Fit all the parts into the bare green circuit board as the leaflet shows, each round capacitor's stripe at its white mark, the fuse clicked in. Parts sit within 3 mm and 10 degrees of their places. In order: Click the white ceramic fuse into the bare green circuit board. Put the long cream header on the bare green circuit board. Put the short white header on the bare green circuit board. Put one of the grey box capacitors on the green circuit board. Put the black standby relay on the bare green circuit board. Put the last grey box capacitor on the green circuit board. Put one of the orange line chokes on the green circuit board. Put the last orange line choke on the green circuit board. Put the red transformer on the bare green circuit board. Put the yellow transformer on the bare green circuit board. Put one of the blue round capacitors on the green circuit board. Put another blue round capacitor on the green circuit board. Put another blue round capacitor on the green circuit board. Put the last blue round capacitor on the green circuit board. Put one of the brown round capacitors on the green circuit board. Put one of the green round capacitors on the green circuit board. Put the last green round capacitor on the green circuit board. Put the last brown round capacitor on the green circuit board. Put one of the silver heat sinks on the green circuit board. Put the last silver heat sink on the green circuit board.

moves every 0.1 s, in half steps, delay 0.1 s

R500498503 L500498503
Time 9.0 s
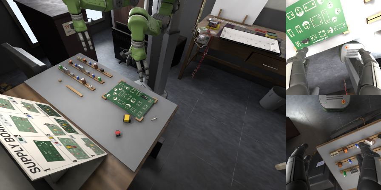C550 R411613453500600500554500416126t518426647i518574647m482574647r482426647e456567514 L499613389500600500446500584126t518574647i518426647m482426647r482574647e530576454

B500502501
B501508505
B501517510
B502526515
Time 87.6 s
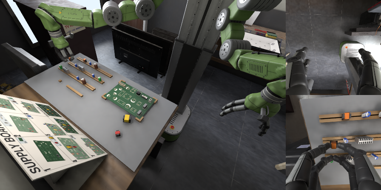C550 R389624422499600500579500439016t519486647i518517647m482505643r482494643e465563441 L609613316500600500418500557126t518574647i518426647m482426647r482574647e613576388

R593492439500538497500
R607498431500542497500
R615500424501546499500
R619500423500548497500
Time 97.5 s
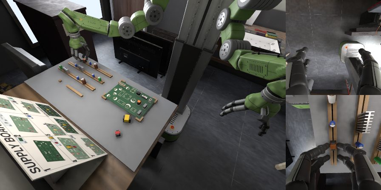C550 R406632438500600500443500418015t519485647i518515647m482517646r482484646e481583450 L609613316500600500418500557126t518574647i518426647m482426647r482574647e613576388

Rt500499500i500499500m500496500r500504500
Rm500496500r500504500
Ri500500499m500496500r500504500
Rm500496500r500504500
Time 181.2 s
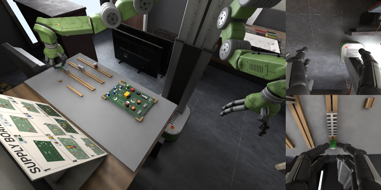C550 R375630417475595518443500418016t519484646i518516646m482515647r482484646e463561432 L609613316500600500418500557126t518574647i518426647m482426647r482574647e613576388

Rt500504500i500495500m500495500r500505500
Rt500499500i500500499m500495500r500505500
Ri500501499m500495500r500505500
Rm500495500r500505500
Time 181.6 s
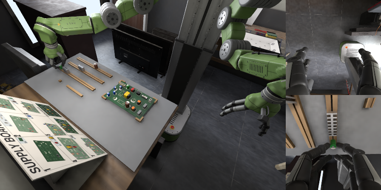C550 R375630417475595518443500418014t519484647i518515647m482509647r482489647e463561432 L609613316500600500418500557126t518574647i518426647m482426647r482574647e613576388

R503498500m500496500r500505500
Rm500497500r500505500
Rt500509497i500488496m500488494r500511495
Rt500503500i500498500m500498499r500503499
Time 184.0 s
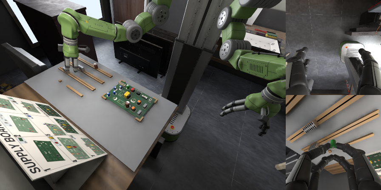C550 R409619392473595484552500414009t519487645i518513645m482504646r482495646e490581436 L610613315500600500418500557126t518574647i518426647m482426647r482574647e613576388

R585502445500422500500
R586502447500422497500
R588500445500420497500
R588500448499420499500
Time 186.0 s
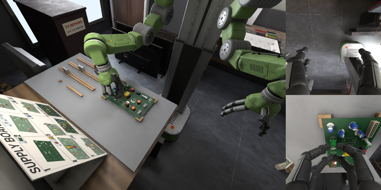C550 R474627355525595483556500583009t519487645i518513645m482504646r482495646e506580425 L610613315500600500418500557126t518574647i518426647m482426647r482574647e613576388

hold
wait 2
R497500503
hold
hold
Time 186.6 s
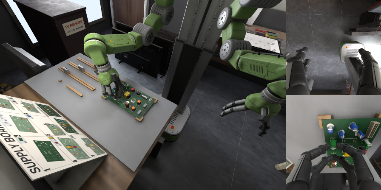C550 R473627355525595483557500582009t519487645i518513645m482504646r482495646e506580425 L610613315500600500418500557126t518574647i518426647m482426647r482574647e613576388

hold
R503500503
R503504503
R501506501
R501506501
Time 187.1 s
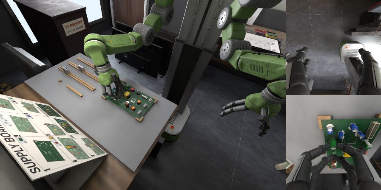C550 R474628355525595483557500582009t519487645i518513645m482504646r482495646e506580425 L610613315500600500418500557126t518574647i518426647m482426647r482574647e613576388

R501506501
R501508501
R501506501
hold
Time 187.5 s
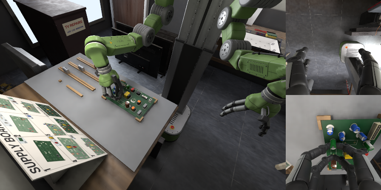C550 R474629355525595483557500582009t519487645i518513645m482504646r482495646e506581425 L610613315500600500418500557126t518574647i518426647m482426647r482574647e613576388

R500502503
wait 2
R501498501t500515493i500477489m500475485r500525486
Rt500505498i500492497m500491496r500509496
Rt500499500i500501500m500501500r500499500
Rt500499500m500501500r500499500
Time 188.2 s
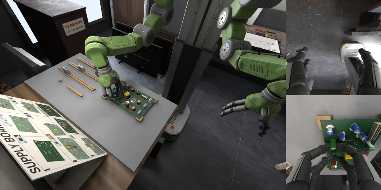C550 R474630355525595483557500582011t519486646i518513645m482505647r482494647e506581425 L610613315500600500418500557126t518574647i518426647m482426647r482574647e613576388

Rt500499500i500501500m500501500r500499500
R500498503t500498500i500502500m500502500r500498500
R500492503t500494500i500506500m500506499r500494499
R498482504t500497500i500503500
R495472510500504500500t500493501i500507501m500513500r500488500
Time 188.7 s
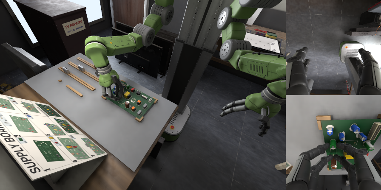C550 R474629355525595483557500582018t519483646i518517646m482508647r482491647e506581425 L610613315500600500418500557126t518574647i518426647m482426647r482574647e613576388

R489466518500510500500t500493500i500507500m500513500r500488500
R478472536500518500500t500495500i500505500
R467484553499524499500t500499500i500502500
R452494575500534500500
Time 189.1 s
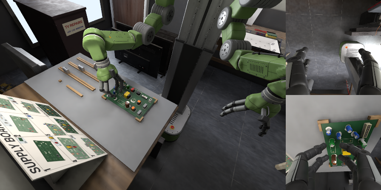C550 R471623359524595481563500578033t519475646i518524646m482521646r482478646e506580428 L610613315500600500418500557126t518574647i518426647m482426647r482574647e613576388

R441498593500544500500
R432500604500550500500
R426500612501554499500
R424500616501556499500
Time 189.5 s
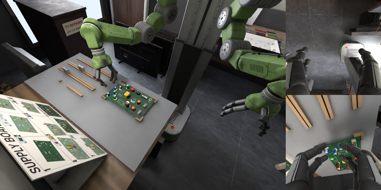C550 R458623377517595473583501556032t519476646i518524646m482523646r482477646e507583438 L610613315500600500418500557126t518574647i518426647m482426647r482574647e613576388

R424500616503556500500
R427502611503552500500
R433500603501548501500
R446500586501540501500
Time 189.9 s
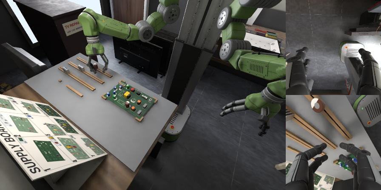C550 R442623401506595469598500519032t519476646i518524646m482524646r482477646e507585447 L610613316500600500418500557126t518574647i518426647m482426647r482574647e613576388

R458498567501532501500
R471498545501522501500
R483500526501512501500
R494500511
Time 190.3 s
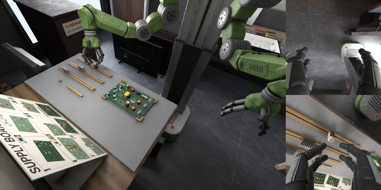C550 R432623415498595469600500494032t519476646i518524646m482524646r482477646e505586451 L610613316500600500418500557126t518574647i518426647m482426647r482574647e613576388

R500498503500502500500
hold
hold
hold
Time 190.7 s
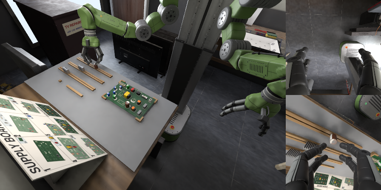C550 R431623417497595469600500492032t519476646i518524646m482524646r482477646e505586451 L610613315500600500418500557126t518574647i518426647m482426647r482574647e613576388

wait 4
R503508500
R503518500
R501522501
R501522501t500502500i500498500m500498500r500502500
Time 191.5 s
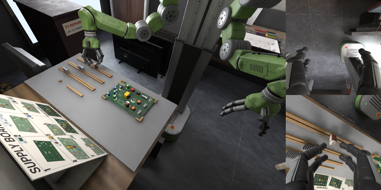C550 R431625416497595469600500492032t519476646i518524646m482524646r482477646e505587451 L610613315500600500418500557126t518574647i518426647m482426647r482574647e613576388

R501516501t500508500i500493500m500492500r500508500
R501508501t500512500i500489500m500489500r500511500
R501502501t500511500i500489500m500489500r500511500
Rt500502499i500496499m500496499r500504499e500488500
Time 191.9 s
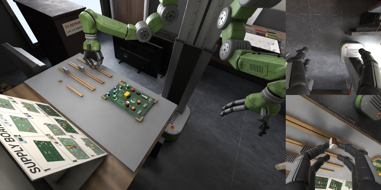C550 R431628416497595469600500492019t519484647i518518647m482516647r482484646e506588452 L610613315500600500418500557126t518574647i518426647m482426647r482574647e613576388

Rt500509495i500484493m500487494r500512494
Rt500518491i500473486m500478488r500521488
Rt500521489i500470484m500476486r500524486
R501496501t500523489i500469484m500480488r500521489
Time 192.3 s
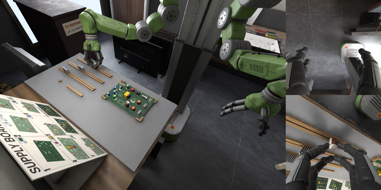C550 R431629416497595469600500492016t519484646i518516646m482505642r482494642e506588452 L610613315500600500418500557126t518574647i518426647m482426647r482574647e613576388

R501490501r500520489
R503482500
R510466493500496500500m500480489
R518452487501488499500
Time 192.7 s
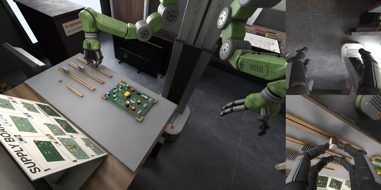C550 R431626416497595469600500492016t519485646i518516646m482505642r482495642e506587452 L609613316500600500418500557126t518574647i518426647m482426647r482574647e613576388

R533454471500478500500
R549464456500468500500
R569480436500456500500
R585492421500444500500
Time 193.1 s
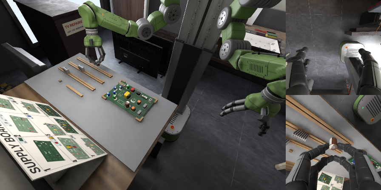C550 R440618409503595469599501511016t519485646i518516646m482505642r482495642e507584450 L609613316500600500418500557126t518574647i518426647m482426647r482574647e613576388

R597500410500436497500
R603500405500432497500
R604498404499430499500
R604498404499430499500
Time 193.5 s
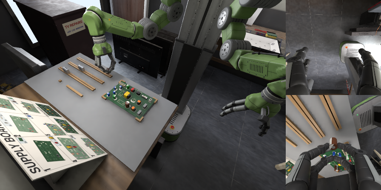C550 R461617389517595475584500555016t519485646i518516646m482505642r482495642e512581445 L610613315500600500418500557126t518574647i518426647m482426647r482574647e613576388

R606500405499428499500
R604498407499430499500
R595498412497434500500
R588500418497440500500
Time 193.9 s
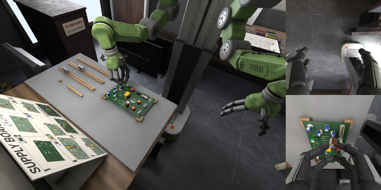C550 R483617370527595487545499589016t519485646i518516646m482505642r482495642e514577437 L610613315500600500418500557126t518574647i518426647m482426647r482574647e613576388

R573506435499450499500
R557512449499460499500
R537522467499474499500
R521528481497486500500
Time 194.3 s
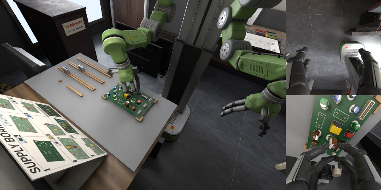C550 R498620357530595497512499599016t519485646i518516646m482505642r482495642e515574426 L610613315500600500418500557126t518574647i518426647m482426647r482574647e613576388

R507526493497494500500
R503520500
R500512503
hold
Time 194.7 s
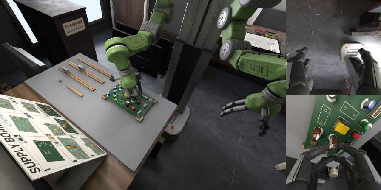C550 R499625355531595498508500600016t519485646i518516646m482505642r482495642e515576424 L610613315500600500418500557126t518574647i518426647m482426647r482574647e613576388

R499500501
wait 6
R500498503
hold
hold
R500500503
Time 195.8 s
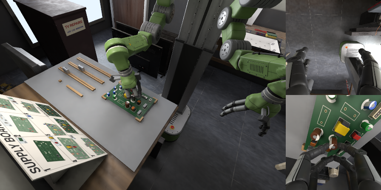C550 R499625355531595498508500600016t519485646i518516646m482505642r482495642e515577424 L610613315500600500418500557126t518574647i518426647m482426647r482574647e613576388

R501502501500502500500
R501504501500504500500
R501506501
R501506501
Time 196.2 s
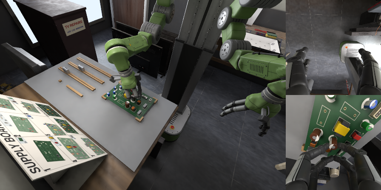C550 R499626355531595497510500600016t519485646i518516646m482505642r482495642e515577424 L610613315500600500418500557126t518574647i518426647m482426647r482574647e613576388

R501506501
R500506503
R500506503
hold
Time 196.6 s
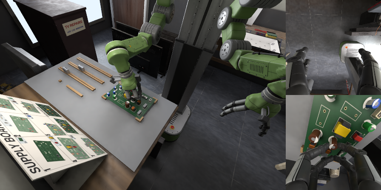C550 R499628355531595497510500600016t519485646i518516646m482505642r482495642e515578424 L610613315500600500418500557126t518574647i518426647m482426647r482574647e613576388

hold
Rt500517493i500476489m500485492r500515492
Rt500506498i500491497m500495498r500505498
R500498503t500499500i500501500m500501500r500499500
Rt500499500i500501500m500501500r500499500
Rt500499500i500501500m500501500r500499500
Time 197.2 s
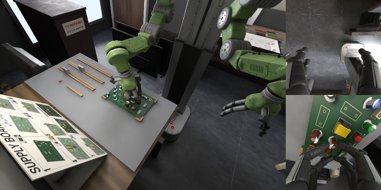C550 R499628355531595497510500600019t519483646i518518646m482507643r482493643e515578424 L610613315500600500418500557126t518574647i518426647m482426647r482574647e613576388

Rt500498500i500502500m500502500r500498500
R501492501t500496500i500504500m500507501r500493501
R501486501t500497500i500502500
R500478503t500493500i500507500m500513502r500487502
R498476504500502500500t500489500i500511500m500517502r500483502
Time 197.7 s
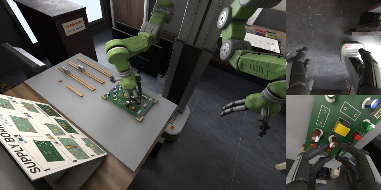C550 R499626355531595497510500600027t519479646i518521646m482513644r482487644e515578424 L610613315500600500418500557126t518574647i518426647m482426647r482574647e613576388

R493482507500506500500t500489500i500511500m500517502r500483502
R484492512500512500500m500512501
R468498524500524500500m500507501r500493501
R448500535500536500500
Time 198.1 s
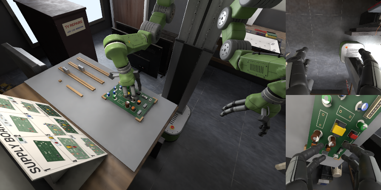C550 R497623356530595495517500599049t519467646i518532646m482531646r482470646e515577425 L610613315500600500418500557126t518574647i518426647m482426647r482574647e613576388

R425500548500550500500
R408500559500562500500
R396500567500570500500
R387498572500576500500
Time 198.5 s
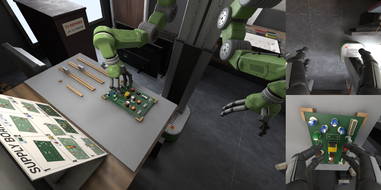C550 R480623366526595483554500584050t519467646i518533646m482533647r482467646e513580433 L610613315500600500418500557126t518574647i518426647m482426647r482574647e613576388

R383500576500580500500
R381500577501580501500
R381500577501578501500
R378498577501580501500
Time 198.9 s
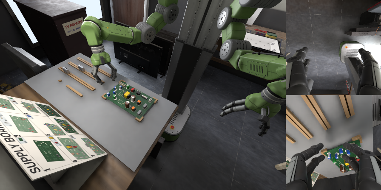C550 R454623381513595471591500541050t519467646i518533646m482533647r482467646e508584440 L610613315500600500418500557126t518574647i518426647m482426647r482574647e613576388

R380498578501580501500
R382498579501578501500
R388498576501574501500
R396498569501568501500
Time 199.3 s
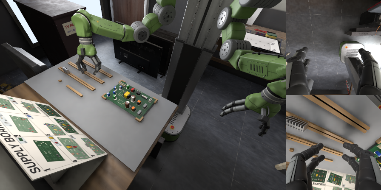C550 R428623398496595469599499484050t519467646i518533646m482533647r482467646e500586444 L610613315500600500418500557126t518574647i518426647m482426647r482574647e613576388

R415498558501558501500
R435498545501546501500
R457498530503530503500
R475498517501516504500
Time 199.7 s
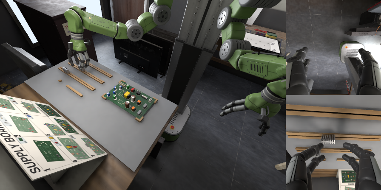C550 R410623409485595473585499448050t519467646i518533646m482533647r482467646e492584446 L609613316500600500418500557126t518574647i518426647m482426647r482574647e613576388

R491498508500508503500
Re500486500
hold
hold
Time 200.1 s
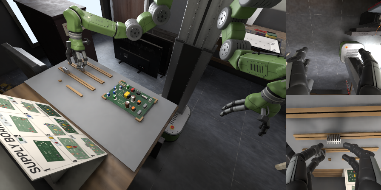C550 R408623411483595474582500443050t519467646i518533646m482533647r482467646e491584446 L609613316500600500418500557126t518574647i518426647m482426647r482574647e613576388

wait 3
R503498500
hold
R503498500
hold
hold
R503508500
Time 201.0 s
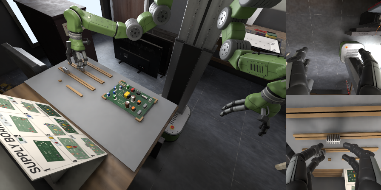C550 R408623410482595474582500443050t519467646i518533646m482533647r482467646e491584446 L610613316500600500418500557126t518574647i518426647m482426647r482574647e613576388

R503516500
R503520500
R501518501t500503500i500498500m500497500r500503500
R501514501t500508500i500492500m500491500r500508500
